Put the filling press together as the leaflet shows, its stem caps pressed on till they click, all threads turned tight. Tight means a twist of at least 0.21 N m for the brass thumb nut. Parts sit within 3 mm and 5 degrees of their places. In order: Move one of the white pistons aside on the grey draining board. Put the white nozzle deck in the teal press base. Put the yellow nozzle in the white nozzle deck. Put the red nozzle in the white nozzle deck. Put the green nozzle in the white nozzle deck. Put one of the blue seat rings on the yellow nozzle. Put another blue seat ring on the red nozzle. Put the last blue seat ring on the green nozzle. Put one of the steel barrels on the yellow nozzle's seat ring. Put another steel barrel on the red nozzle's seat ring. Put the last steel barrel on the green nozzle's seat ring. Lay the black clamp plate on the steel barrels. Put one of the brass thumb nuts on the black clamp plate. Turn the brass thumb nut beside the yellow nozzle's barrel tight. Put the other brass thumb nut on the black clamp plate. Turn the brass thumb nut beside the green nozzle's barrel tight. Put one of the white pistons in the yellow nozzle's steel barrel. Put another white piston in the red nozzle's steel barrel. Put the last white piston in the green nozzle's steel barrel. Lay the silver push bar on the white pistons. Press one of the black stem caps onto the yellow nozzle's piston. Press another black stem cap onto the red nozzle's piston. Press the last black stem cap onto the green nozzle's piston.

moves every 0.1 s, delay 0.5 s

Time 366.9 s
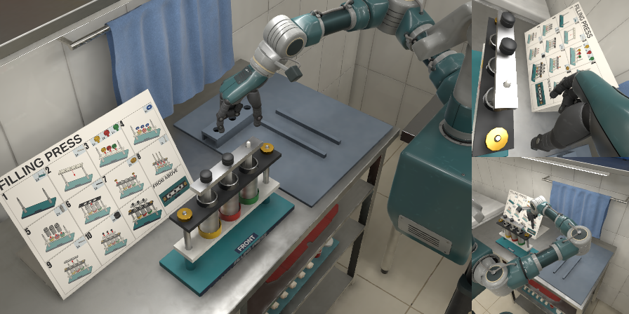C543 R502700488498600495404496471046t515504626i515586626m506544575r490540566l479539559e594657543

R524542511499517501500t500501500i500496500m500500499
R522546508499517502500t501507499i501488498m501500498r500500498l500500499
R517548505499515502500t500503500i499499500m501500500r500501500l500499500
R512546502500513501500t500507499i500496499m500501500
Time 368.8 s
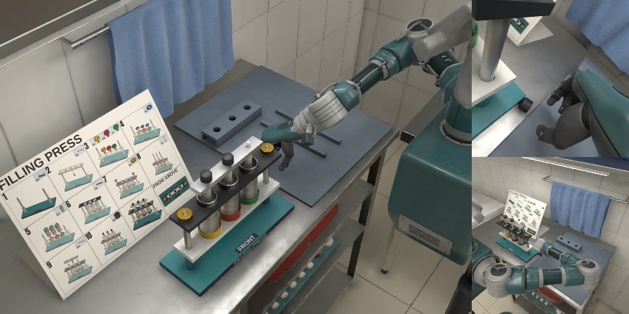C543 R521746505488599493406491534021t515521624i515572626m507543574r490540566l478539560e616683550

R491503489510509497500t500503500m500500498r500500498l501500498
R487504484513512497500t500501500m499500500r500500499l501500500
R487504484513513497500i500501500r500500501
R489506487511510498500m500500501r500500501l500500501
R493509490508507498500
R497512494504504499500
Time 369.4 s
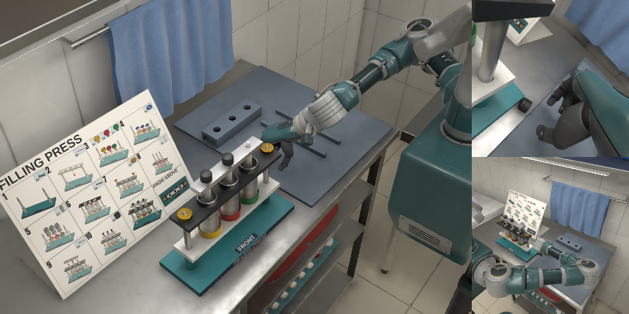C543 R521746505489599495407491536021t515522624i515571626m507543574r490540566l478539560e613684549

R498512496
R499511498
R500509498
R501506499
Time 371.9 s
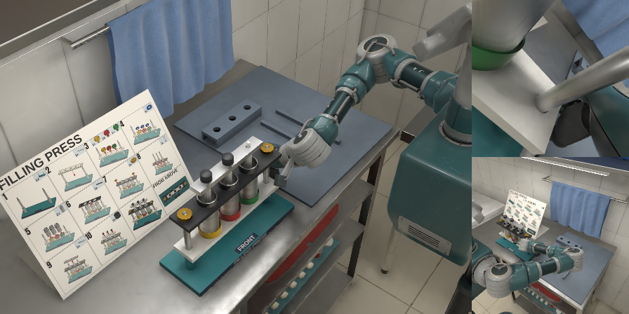C543 R515755498494598517415487552011t515527624i515562626m507544571r490540563l478539557e589691541

R517499517482498508500
R517500518482498508500e554496502
R517502517482498508500e549494499
R516503516483497508500
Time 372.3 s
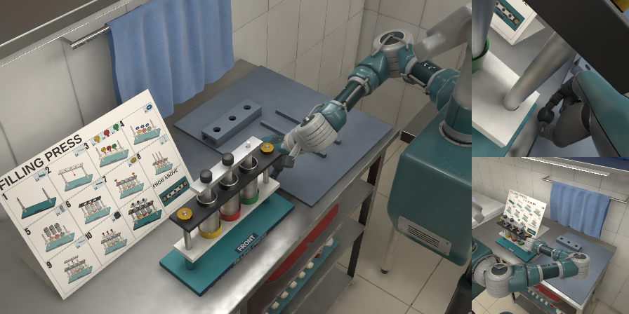C543 R517750500487599499415489552011t515527624i515562626m507544571r490540563l478539557e602690546

R514505514483497509500
R512506513483498509500
R509507509483498508500
R506506506486498507500
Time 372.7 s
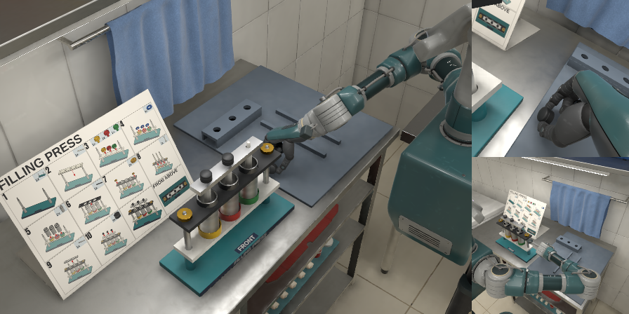C543 R523749507476593473415493551011t515527624i515562626m507544571r490540563l478539557e625689549

R502504503492499504500
Rt500502500i500498499r500501499
Rt500501500i500499500r500500499
R500500498t500499500i500501500r500500501
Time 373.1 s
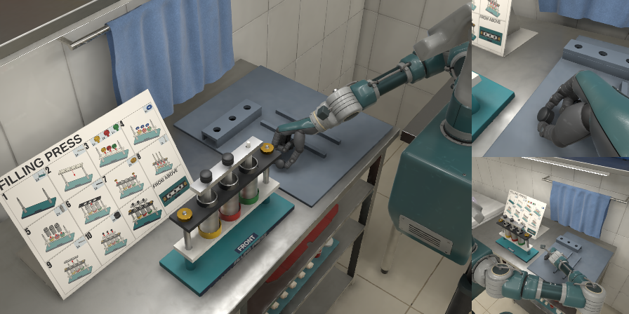C543 R528751512468580450413496549011t515527624i515562626m507544571r490540563l478539557e640688548

Rt500499500i500502500r500500501
Rt500498500i500502500
Rt500497500i499503500
Rt500494500i499508500m500500501l500500501
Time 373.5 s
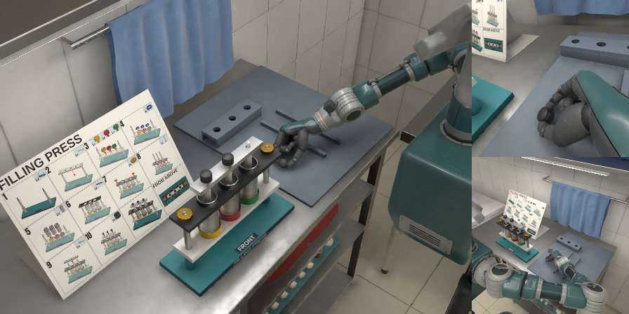C543 R529752514464571439412497548011t515527624i515562626m507544571r490540563l478539557e641685548

Ri500508500m500500502r500500502l500500502
Rt500498500
Rt500501500m500500502l501500502
Rr500500501
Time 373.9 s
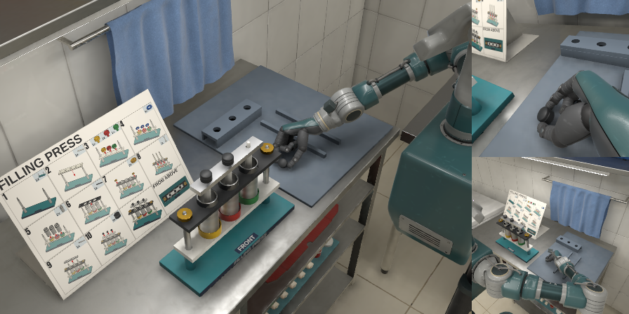C543 R529752514464571439412497548014t515525624i515564626m507544571r490540563l478539556e641685548

hold
R500498498
R501490499
R501481500
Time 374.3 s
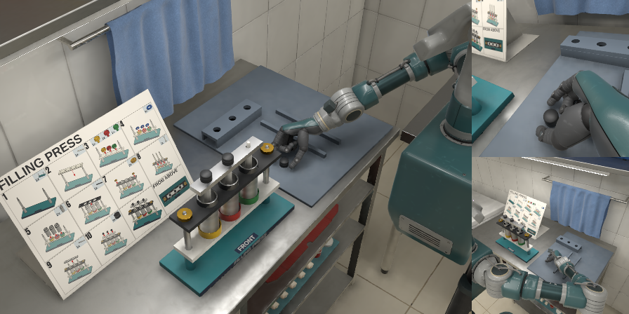C543 R529752514464571439412497548022t515521624i515573626m507543573r490540565l479539559e641685548

R501477500
R501479499
R501487499
hold
hold
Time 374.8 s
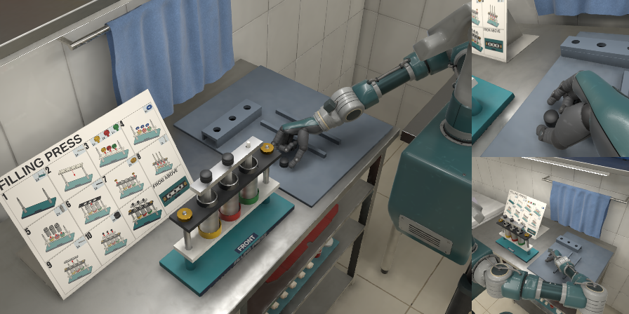C543 R530749514464571439413497548022t515522624i515573626m507543574r490540566l479539559e642682548

hold
hold
hold
hold
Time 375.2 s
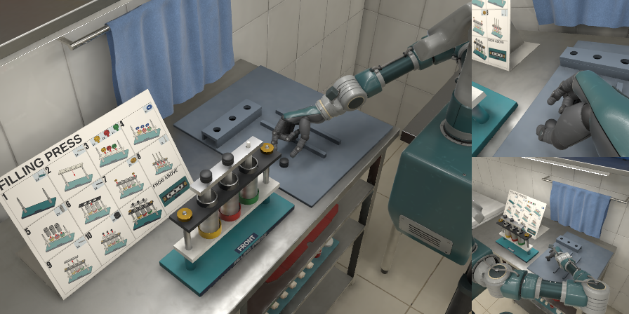C543 R530743515464571439412497548022t515522624i515573626m507543574r490540566l479539559e643678548

R499500497
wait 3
Rt500499500i500501500m500500501
Rt500492502i501509501m499501510
Rt500480502i504521501m498514535
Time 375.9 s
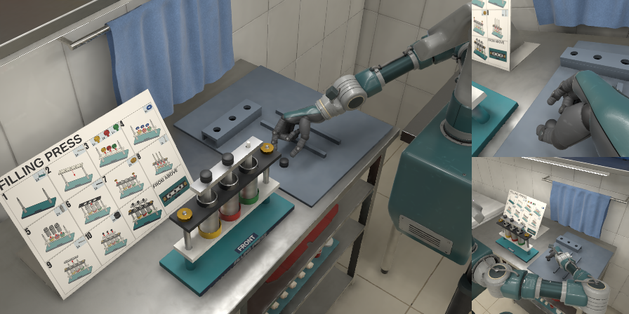C543 R530743515464571439412497548022t515522624i515573626m507543574r490540566l479539559e643678548

Rt500473499i504527499m497543547
Rt500475497i506519498m500557537
Ri505512497m502542515
Rm502523501
Rm501510499
Ri501501500m500506500
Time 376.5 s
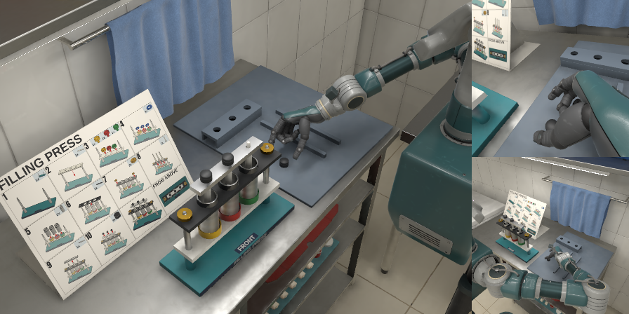C543 R530743515465571439412497548058t515503626i518594627m504558610r490540566l479539559e643678548

R500493497501501499500t500505501i501490501m500491500
R501481496503501498500t500511501i500484501m500487500e505490500
R502467496507500496500t500513501i500486500m500488500
R503455495512500493500t500513500i500489500m500489500
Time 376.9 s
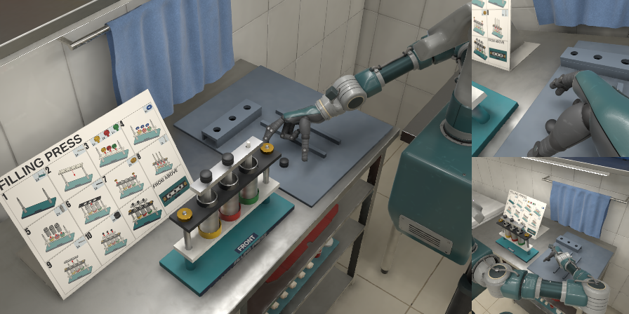C543 R530743515465571439412497548096t515488623i523606624m506603625r490540566l479539559e643678548

R504451494515501491500t500513500i500488500m500488500
R505453495515501490500t500513500i500487500m500488500
R506461497514500491500t500513500i500488500m500488500e497476498
R505471498511500492500t500511500i500495500m500495500e495479498
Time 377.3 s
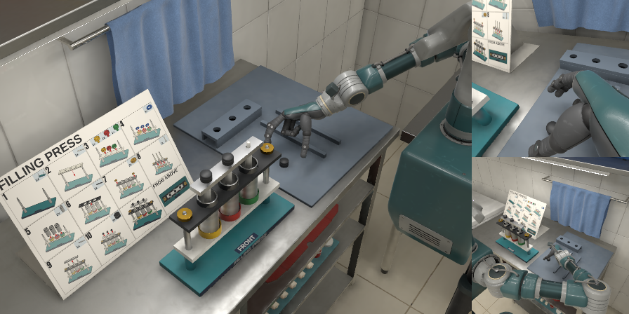C543 R530738515465573442413498549083t515496624i524593625m506594625r490540566l479539559e644676548

R502487498510500493500t500503500i500497500m500495500e491486500
R499507497510500494500t500502500e484492502
R496524497511500493500m500499500
R494536496513500491500t500502500i500498500m501500500r500500499l500500499
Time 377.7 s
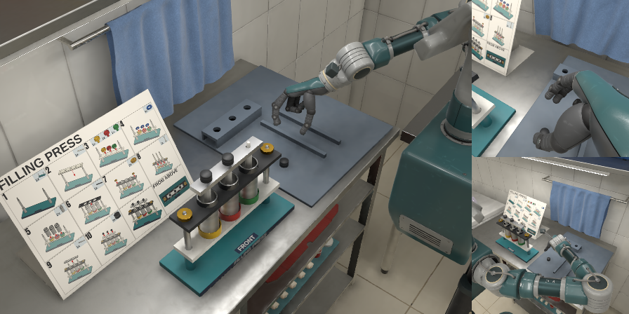C543 R533718514476589461413498549048t515514624i524576625m506578625r490540566l479539559e645664547

R494542496515501490500t500501500i500500501r499500500l500500501
R495546495516501490500t500502500i500499500m500498500r500500499l500500499
R497543496513500492500t500501500i500501500m500499500r500500501l500500501e461509502
R499534497509500495500e473509501
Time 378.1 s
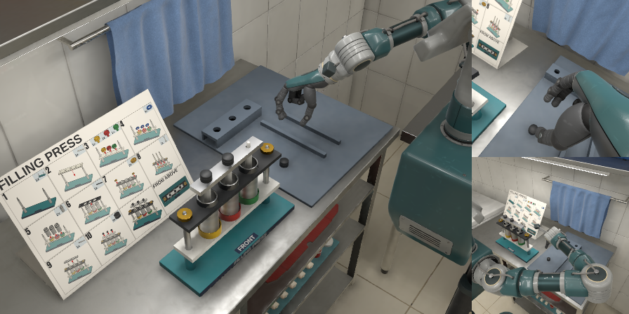C543 R534717514483595473413498550040t515518624i524573625m506574625r490540566l479539559e641660547

R501521498506500497500
R501509498
hold
hold
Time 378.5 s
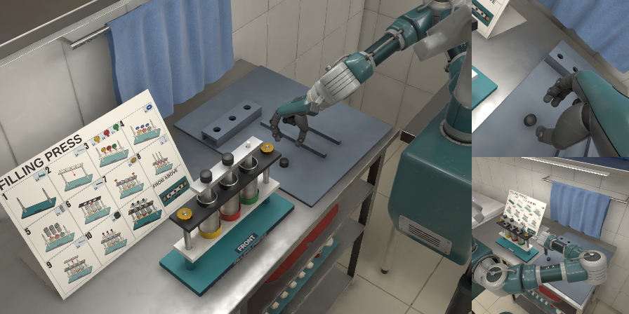C543 R532738514498600495413500550037t515520624i524572625m506573625r490540565l479539559e620663549

hold
hold
R500499500
hold
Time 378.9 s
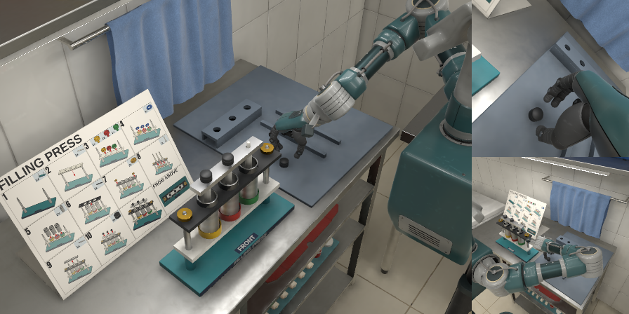C543 R532743514500600500413500550038t515520624i524573625m507573625r490540566l478539560e615665549

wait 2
R498509499
R495518499t500503500i500497500m500498500
R496522499t500505500i500495500m500495500
R498520499i500495500
R500512499t500504500i500494500m500495500
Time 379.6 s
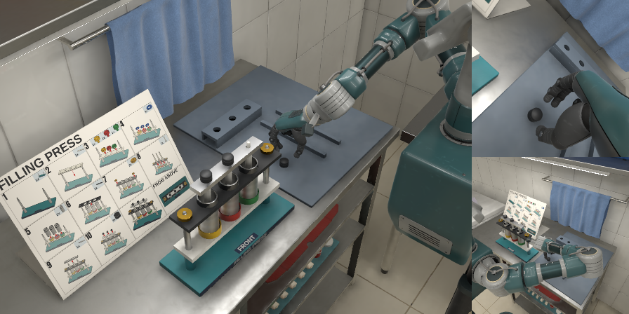C543 R532743514500600500413500550038t515520624i524573625m507573625r490540566l478539560e616665549

R500504499t500504500i500495500m500495500
Rt500504500i500494500m500495500
Rt500504500i500494500m500495500
Rt500505500i500494500m500495500
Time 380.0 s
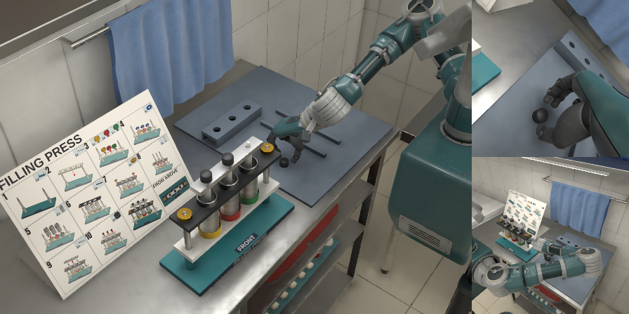C543 R531749514500600500414500550033t515523624i524571626m507571625r490540566l478539560e613668549

Rt500501500i500498500m499500500
Rt501511497i499495498m499497498r500500498l501500499
Rt502520493i498491496m499493496r500500497l501500497
Rt502525491i498488495m500490495
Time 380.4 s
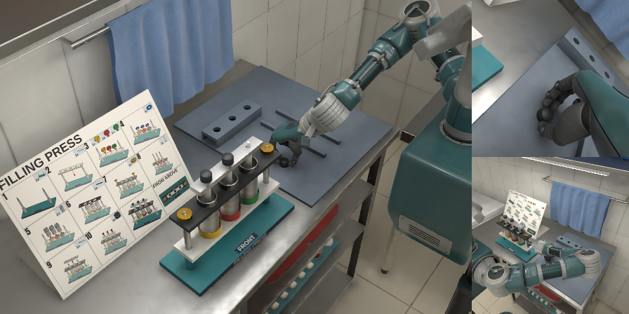C543 R531752514500600500413500550021t515528624i524563626m507564625r490540566l478539560e612671549

Rt502523492m500490496r500500497l501500497
R500498498t502523492i498487496m500489496r500500497l501500497
R500488498r500500497e503491500
R500474498r500500497l500500498e507482500
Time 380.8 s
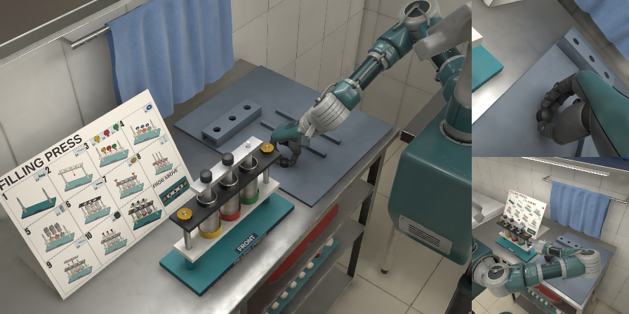C543 R530752514500600500414500550019t515528625i524562626m506563625r490540566l479539560e612671549

R499459497500499500500r500500497l500500498e509474498
R497450494e509470497
R495445490500498500500r500501498l500501498e506469495
R492445485500497500500e502470494
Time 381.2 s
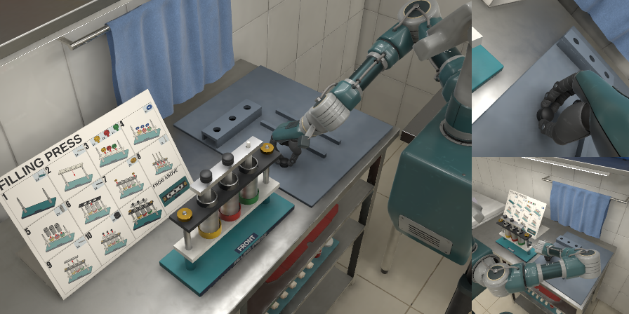C543 R531752514500600500414500550016t515531624i525561625m506562625r490540562l479539555e613669549

R488447479500496500500e493470491
R486451474500496499500t504523491r499501499l500501499e487470489
R483453470499496500500t503520493i497489496m500491496e483471487
R482455467499496500500t503516495i497491497m500492497r500501499l500501499
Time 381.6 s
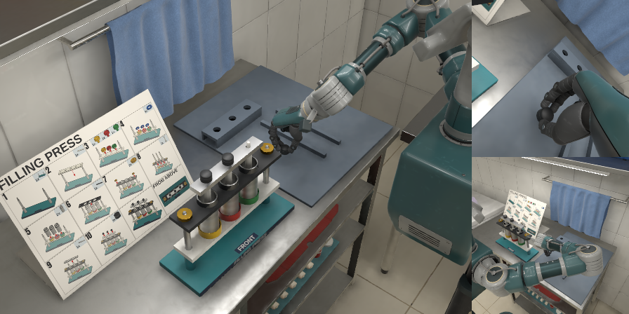C543 R530737514500600500413500549016t515530624i525561626m506562625r490540559l479539553e615661549

R482457465500496500500r500501499
R481459463500496500500
R480463461500496500500t502517495r500501499e473476479
R479467458500496500500e471477476
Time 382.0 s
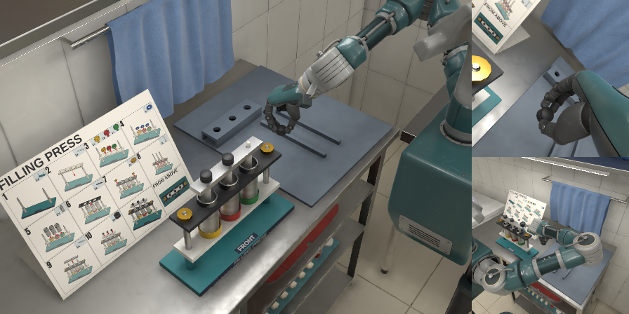C543 R526715506500600500411500545016t515531624i525561626m506562625r490541557l479540552e613648545

R477474455500497500500t502518494i499490496e468481475
R478483456500497500500t502519494i499489496e467486474
R482495465e472492479
R488504475t502520493e479498486
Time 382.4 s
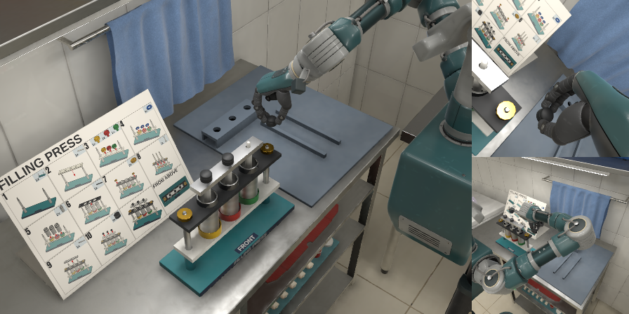C543 R518696490500600500408500539017t516530624i523561626m507562625r490542556l478541551e600634536

R494505487m499491496e489501494
Rt502521493
Ri497489496
R501500499500500501500t502521493i497488496
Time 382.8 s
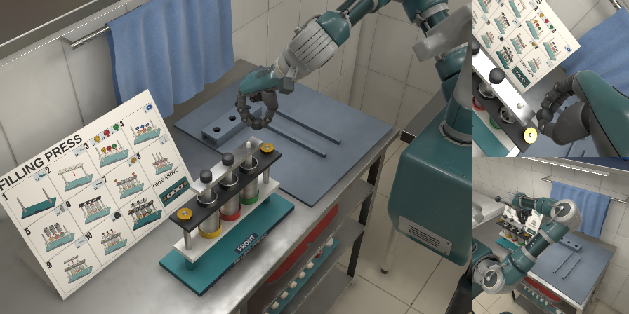C543 R509686472501600500406500534016t516530624i524561625m507562625r490543556l478541551e587627525

hold
hold
Rt502522493m500490496
R500502499t502522492
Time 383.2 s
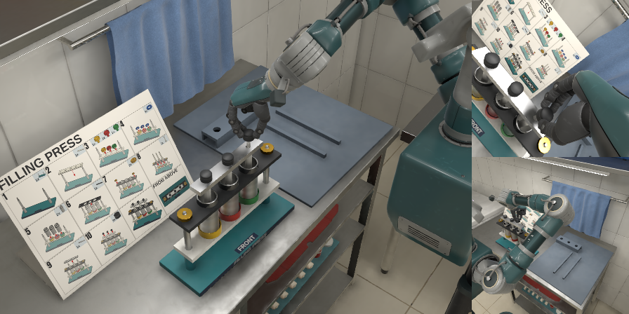C543 R507688468500600500406500534016t515530624i524561625m506562625r490543556l478541551e584627523

R499505499t502523492i498487495
R499506499
R500506499
R500505499
